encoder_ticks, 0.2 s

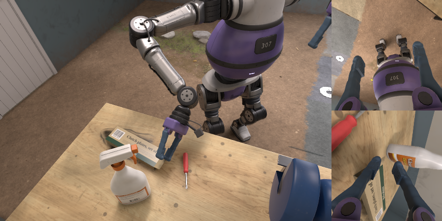R joints 100 80 -122 98 -156 60 26, 532 -643 65, 56 -64 -53, 10 -57 81, 26. L joints 114 6 -86 79 -68 101 -104, 444 -24 282, 0 0 -100, 0 -100 0, 100. Torso joints 254. Camera 872 -696 666, -65 15 -74, 31 95 -9
3190,2953,661,3163,271,2731,2343,26,3342,2118,1073,2951,1278,3192,868,100,254

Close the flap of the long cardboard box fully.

3180,2978,677,3163,286,2689,2407,26,3342,2118,1073,2951,1278,3192,868,100,254
